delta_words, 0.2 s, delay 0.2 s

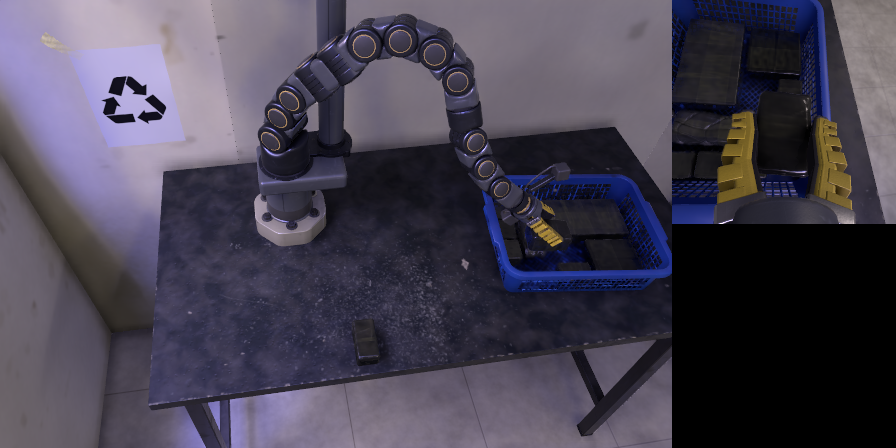R 421 836 691, 77 64 -3, -2 -3 -100, 43. Camera 993, 0 77 64, 100 -1 0

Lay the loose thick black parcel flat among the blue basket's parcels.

R right 14 away 33 tipaway 1 ccw 3 tipright 1 close 8
